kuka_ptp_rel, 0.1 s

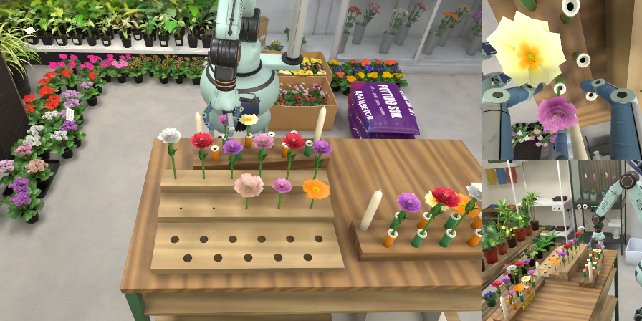R joints 9 13 127 2 31 33, 375 -62 119, 5 -1 -100, 72 -69 4, 68, tips 0 -41 144, 36 21 145, -37 21 144. Torso joints 305. Base. Camera 1262 -60 820, -73 4 -69, 3 100 3

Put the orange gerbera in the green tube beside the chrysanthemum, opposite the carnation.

PTP_REL {A1 0.04, A2 -2.01, A3 -0.89, A4 -0.14, A5 2.90, A6 0.14}
GRIP(79.3)
SET_thumb({thumb_x 0.0, thumb_y -4.1, thumb_z 1.6})
SET_index({index_x 3.5, index_y 2.1, index_z 1.0})
SET_middle({middle_x -3.5, middle_y 2.1, middle_z 1.5})
